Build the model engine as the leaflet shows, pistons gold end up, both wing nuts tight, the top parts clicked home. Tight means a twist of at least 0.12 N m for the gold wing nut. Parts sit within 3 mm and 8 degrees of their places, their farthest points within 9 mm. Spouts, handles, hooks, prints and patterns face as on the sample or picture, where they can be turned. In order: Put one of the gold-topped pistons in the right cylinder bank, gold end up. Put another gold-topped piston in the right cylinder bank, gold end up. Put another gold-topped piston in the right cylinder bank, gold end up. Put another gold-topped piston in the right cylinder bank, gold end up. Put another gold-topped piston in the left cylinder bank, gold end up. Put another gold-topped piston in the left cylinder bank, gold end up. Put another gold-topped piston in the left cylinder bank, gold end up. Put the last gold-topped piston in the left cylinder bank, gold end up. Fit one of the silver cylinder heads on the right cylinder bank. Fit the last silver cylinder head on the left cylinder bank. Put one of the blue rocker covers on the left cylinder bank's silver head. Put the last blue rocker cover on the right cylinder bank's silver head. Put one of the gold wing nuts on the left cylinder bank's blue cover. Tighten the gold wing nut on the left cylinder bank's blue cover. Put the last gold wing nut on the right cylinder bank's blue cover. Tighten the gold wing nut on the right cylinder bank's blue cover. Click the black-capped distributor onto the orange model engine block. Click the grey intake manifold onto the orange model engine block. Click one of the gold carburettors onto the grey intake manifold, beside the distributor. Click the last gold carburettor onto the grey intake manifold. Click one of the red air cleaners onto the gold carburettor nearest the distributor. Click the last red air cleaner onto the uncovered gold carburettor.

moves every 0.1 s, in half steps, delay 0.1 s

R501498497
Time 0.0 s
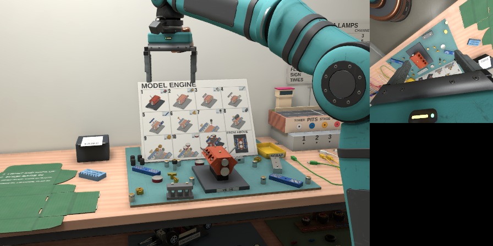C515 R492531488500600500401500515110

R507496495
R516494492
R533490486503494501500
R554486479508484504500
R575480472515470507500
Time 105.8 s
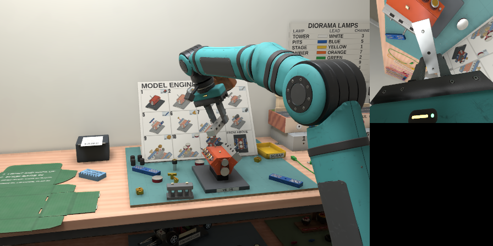C515 R530574541541591507419533549029

R423500430466430450500
R423512430462434452500
R424524429464444457500
R430532431469456464500
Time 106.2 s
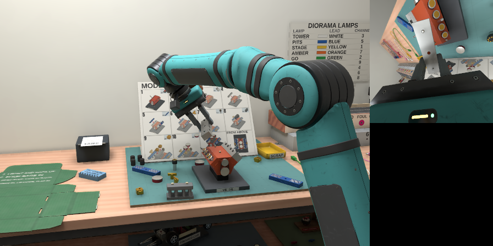C515 R518574530561579511421560508029

R445542441479470476500
R466546452487484486500
R490540472
R505530485
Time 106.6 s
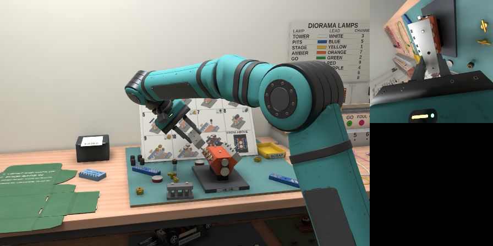C515 R509581521569571513430571487029

R511516494
R509506497500500500500
hold
hold
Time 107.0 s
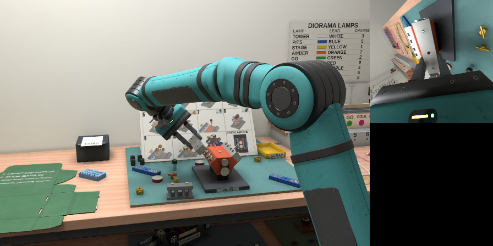C515 R510585520569571513430571487029

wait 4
R501498497
R504500499
R506502498
R508504499
R510506499
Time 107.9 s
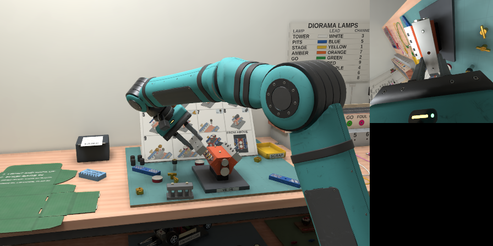C515 R511585520570571513431571487029

R511506500
R511508500
R511506500
R510506499
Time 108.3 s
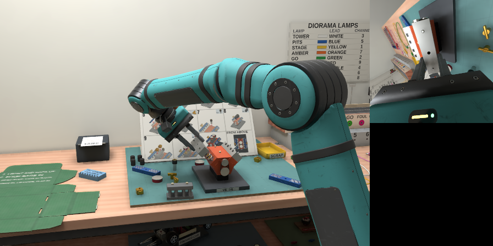C515 R512587520569571513431571487029

R510506499
R512506498
R513508500
R513506500
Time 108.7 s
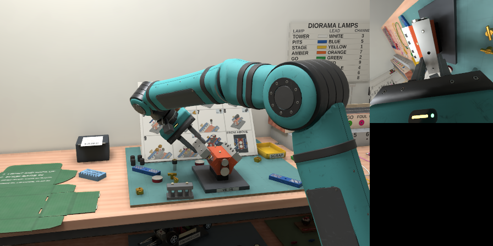C515 R514588520569571513431571487029

R511508500
R511506500
R511506500
R513506500
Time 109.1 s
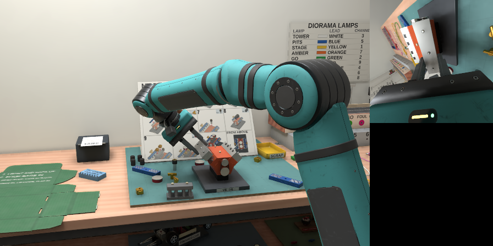C515 R515590521570571513431571487029

R513506500
R512506498
R510506499
R510506499
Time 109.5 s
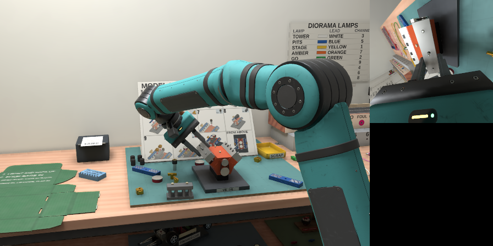C515 R517592521569571513431571487029

hold
hold
hold
hold
R501498497500500500510
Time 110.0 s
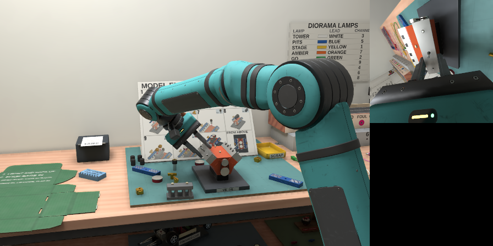C515 R518593521570571513431571487029

hold
hold
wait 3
R495490498
R486482496
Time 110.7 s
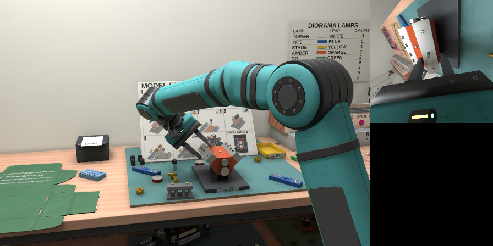C515 R518593521570571513431571486039

R470466493
R455452492
R432442494494494506500
R413442501488488513500
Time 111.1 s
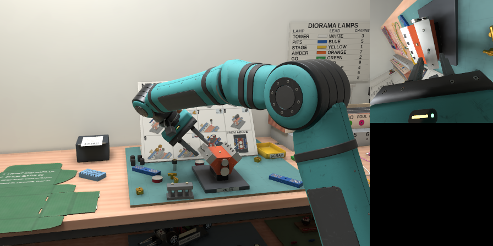C515 R514589521570571513431571486039

R404454510478480522500
R405470518471472531500
R407492526467464539500
R409510530466458543503
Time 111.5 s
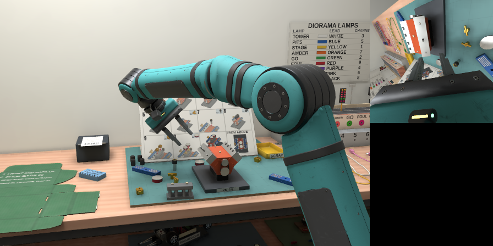C515 R499581522561578512426562473039

R409530532468454547500
R407548532468450549500
R409564532472446552500
R414574528474446553500
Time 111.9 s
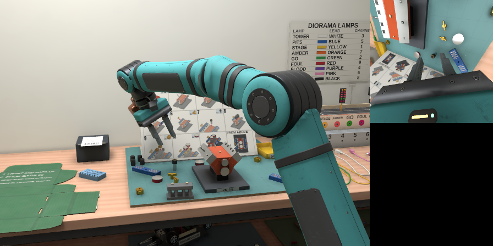C515 R485585527538592508424536446042

R424576524480448552500
R435574520484454546500
R451572517491466535500
R466568512494478525500
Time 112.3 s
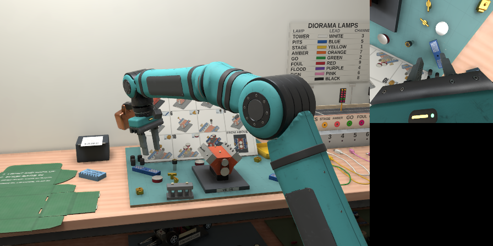C515 R471597531511599502438508422042

R480554505
R492536501499494509500
hold
R502508499
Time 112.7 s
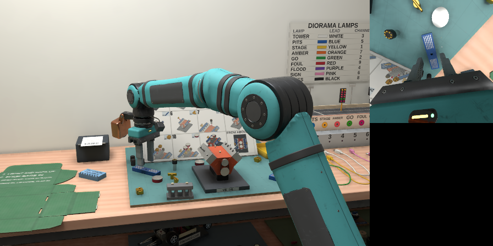C515 R467607533500600500445500416042

R502500499
hold
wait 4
R503502497
R502508495
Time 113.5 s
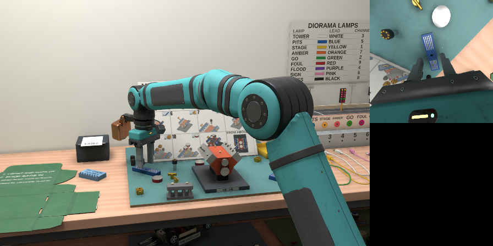C515 R467608533500600500446500416042

R502520495
R502526495
R501526496
R501520497
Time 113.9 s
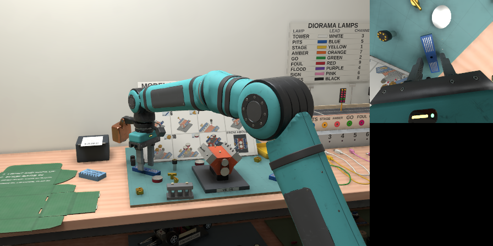C515 R467611532500600500446499416042

R501510497502500499500
hold
hold
hold
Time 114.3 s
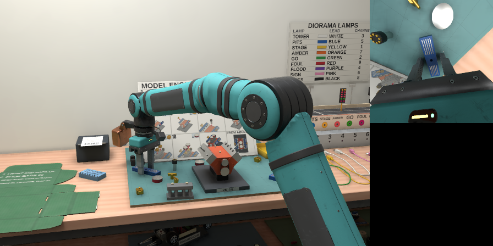C515 R467614532500600500446500416042

R501496497500500500474
hold
hold
hold
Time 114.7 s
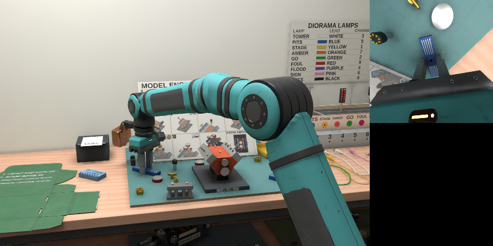C515 R467614532500600500446500416025

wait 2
R502486499
R503474497500502500500
R509452495499504498500
R519434489502506493500
R536422481505518483500
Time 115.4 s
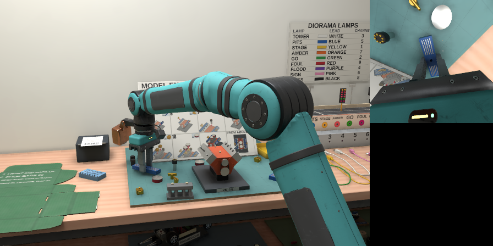C515 R467611532500600500445500416025

R554422473509530471500
R568428466513544459500
R580432462519552451500
R589434456525558445500
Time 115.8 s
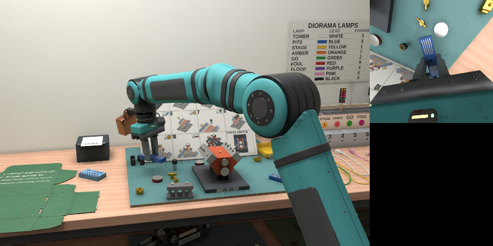C515 R474600529513599503435510425025

R594438454531560443500
R598440453537558443500
R598442453542554443500
R599448455541548448500
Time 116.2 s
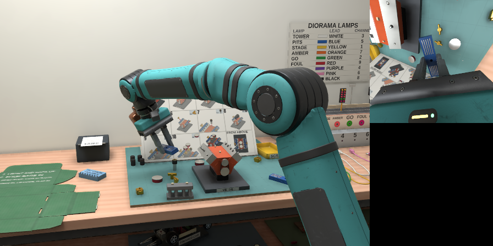C515 R488590522543590508422541452025

R594456459539540455500
R587472463529528467500
R577488473518516479500
R560502483
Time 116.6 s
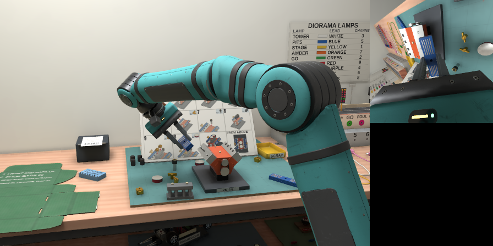C515 R503584516566574513428567482025

R540508493
R520506497
R509502497
hold
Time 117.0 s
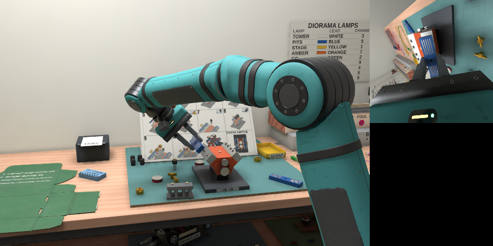C515 R511584514570570513431571487025

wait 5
R502498499
R504500499
R506502500
R508504499
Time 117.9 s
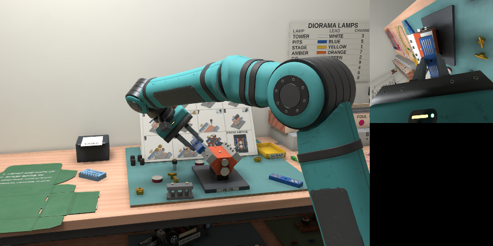C515 R511585514570570513431571486025

R510504499
R512506498
R513506500
R513506500
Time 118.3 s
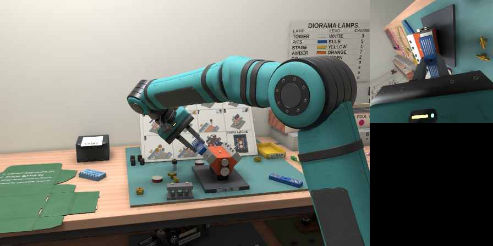C515 R513586515570570513431571486025

R511508500
R511508500
R510508499
R513506500
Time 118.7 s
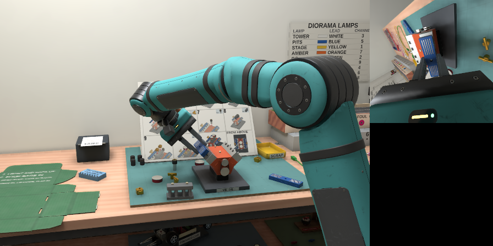C515 R514588515570570513431571486025

R510504499
hold
hold
hold
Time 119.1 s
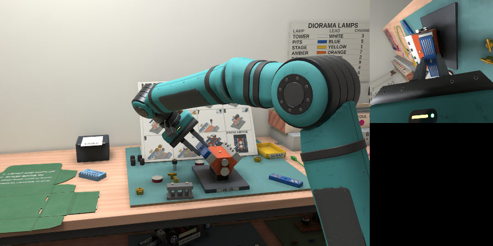C515 R516589515570570513431571486025

R501498497501500502510
hold
hold
hold
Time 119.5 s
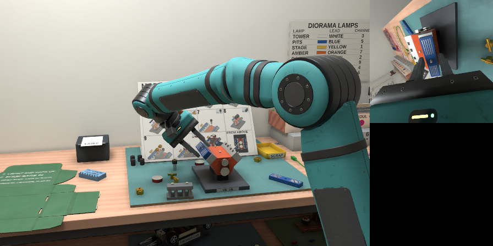C515 R516589515569571513430570487035

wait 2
R495490498
R488480496
R472462493
R464448489
R474436486
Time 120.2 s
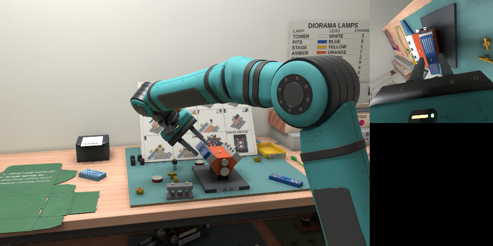C515 R514587515569571513430570487035

R499434484497498503500
R539444484491494510500
R578460486487488517500
R611478489479482526500
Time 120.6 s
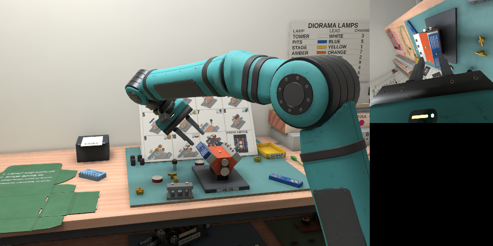C515 R512578513568572513429569485035

R630494489476476534503
R636508491473472539500
R639520492475470543500
R639530492477468544500
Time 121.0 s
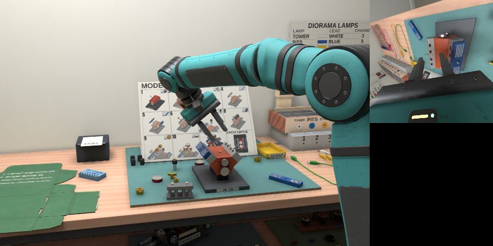C515 R531576512554584510422554468038

R636538491479466543500
R634546489481466543500
R630552491484464544504
R626560492485464543500
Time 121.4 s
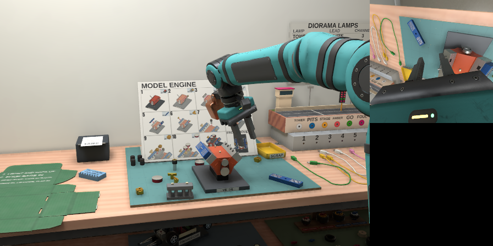C515 R552582511531595506420530448038

R622568491487466543500
R607576492491470535500
R591582494495478527500
R566578494498486518500
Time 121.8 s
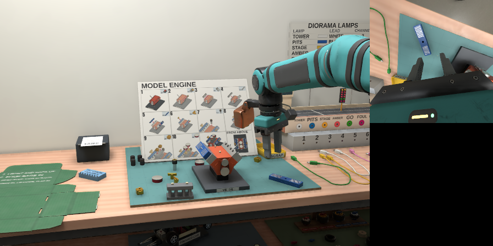C515 R572593510508600502427507432042

R543572496
R522556497499496504500
R508540497
hold
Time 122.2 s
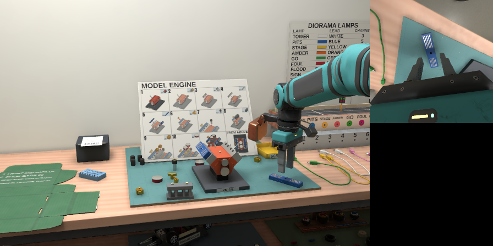C515 R580605510500600501431500427042

R501508497
hold
hold
hold
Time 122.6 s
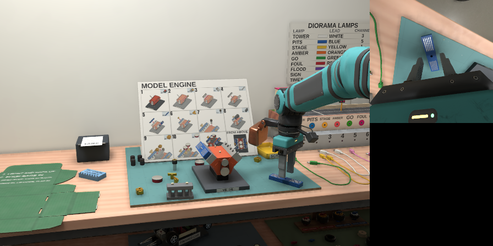C515 R581608510500600500432500427042

R500498500
hold
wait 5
R499504498
R499510498499500498500
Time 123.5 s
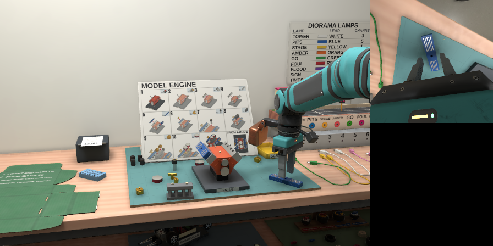C515 R581608510500600500432500427042

R499520498
R499526498
R499526498
R499520498
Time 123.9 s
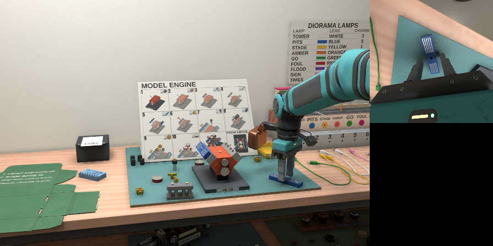C515 R580612510500600500432500427042

hold
hold
hold
R501498497500500500474
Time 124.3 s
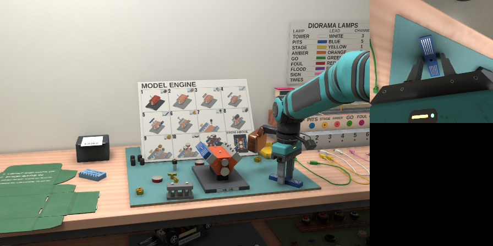C515 R580614510500600500432500427042

hold
hold
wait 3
R500488500
R498476501501502502500
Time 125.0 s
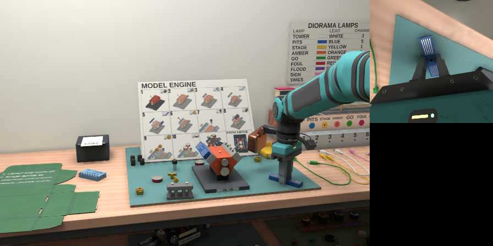C515 R580614510501600500432500427025

R487454505498506507500
R474438509496512514500
R455426518492524530500
R440424521486536545500
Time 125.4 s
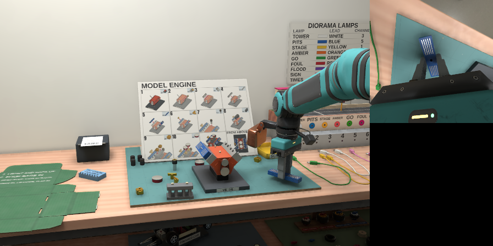C515 R578609511498600499430498429025

R428422525479546556500
R423422527473552562500
R419424530467552564500
R418426531465552565500
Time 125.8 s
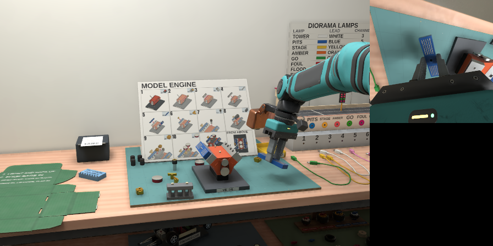C515 R568597514471596493420472447025

R419432528463544559500
R420440526465538552500
R424458520473526539500
R429476516481516526500
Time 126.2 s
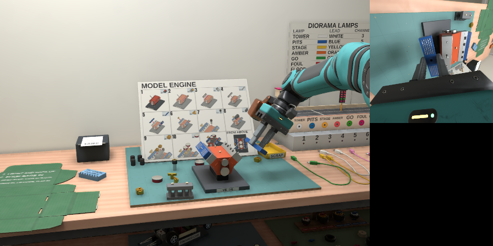C515 R555586519440579488424439477025

R445494506
R462504501
hold
hold
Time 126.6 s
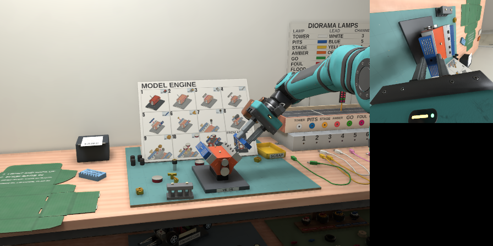C515 R545584521431571486430430487025

hold
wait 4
R499498498
R497500499
R497504499
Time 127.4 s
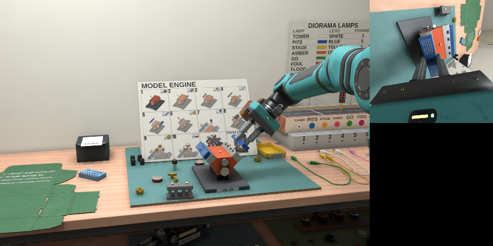C515 R544585521431571486430429487025

R495506498
R492506496
R492506496
R492506496
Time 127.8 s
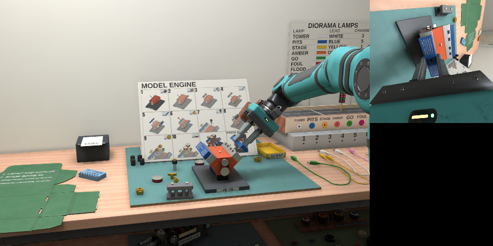C515 R543586521431571486430429487025

R492506496
R492506496
R490506497
R490506497
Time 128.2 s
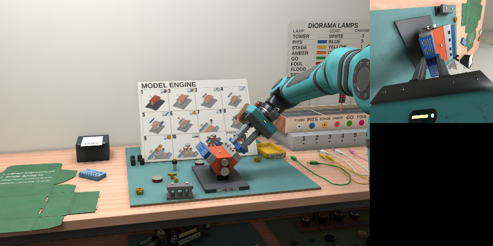C515 R542588521431571486430429487025

R490508495
hold
hold
hold
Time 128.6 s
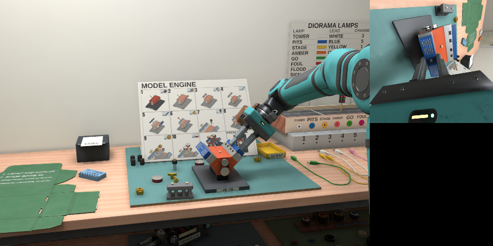C515 R540589520431571486430429487025

R499498498
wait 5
R499498496
hold
hold
R499498498500500500510
hold
hold
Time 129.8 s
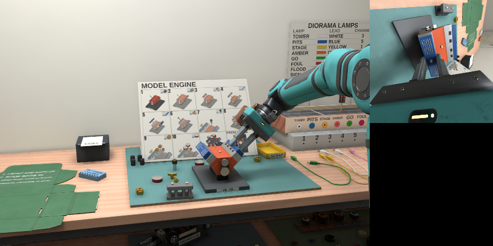C515 R540589520431571486430430487026

R501498497
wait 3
R508490499
R515482501
R526464502
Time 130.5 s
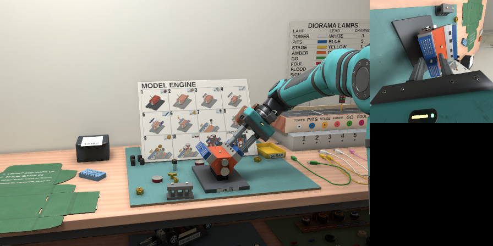C515 R540589520431571486430430487035

R528450503
R510438499503500497500
R480434492504498492500
R439444483511492482500
